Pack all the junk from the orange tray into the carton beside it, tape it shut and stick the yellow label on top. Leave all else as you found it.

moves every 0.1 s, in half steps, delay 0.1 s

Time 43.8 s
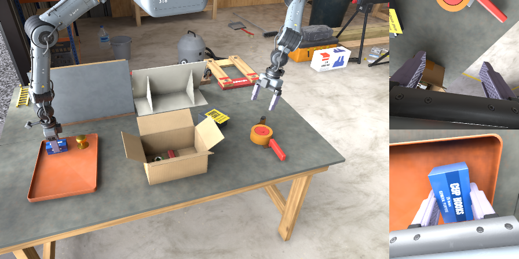C539 R339745519500600500467500594051e362603520 L581686528479597484562500421094e619589602

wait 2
R500496500
R500482500502500501505
R498466499
R497446498
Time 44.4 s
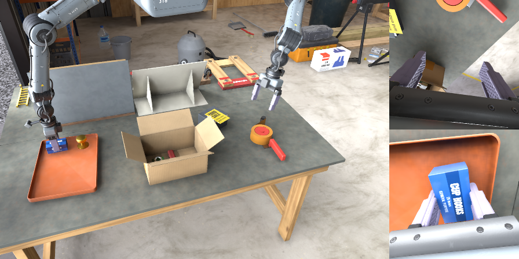C539 R339742520500600501467499594051e362601520 L581686528480597484562500421094e619589602

R497436501
R500456500498500499500
hold
hold
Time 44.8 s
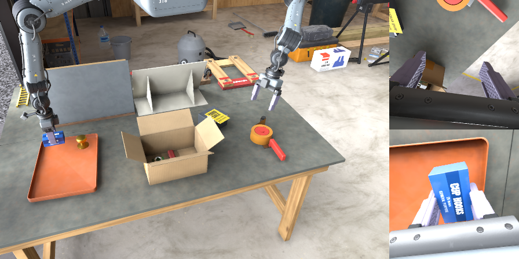C539 R338732519500600500467500594051e356589520 L580686528479597484562500421094e619589602

hold
hold
R500498500
R523484498
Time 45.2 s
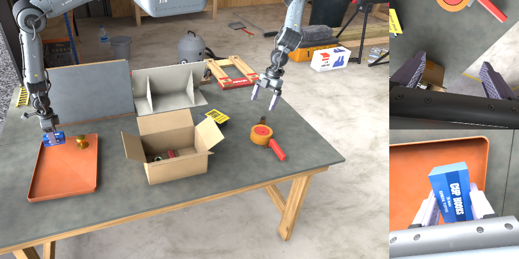C539 R339733519500600500467500594051e356589520 L581686528479597484562500421094e619589602

R563456494
R592438492
R601436493
R603442494
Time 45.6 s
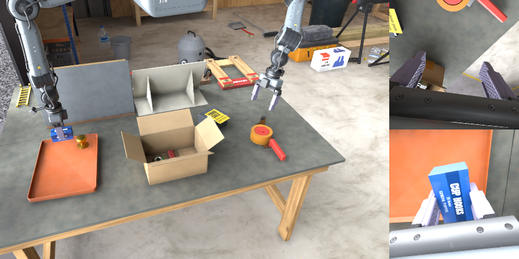C539 R353723518500600500467500594051e353579521 L581686528479597484562500421094e619589602

R607446494
R611452492
R611454492
R610454493500502500500
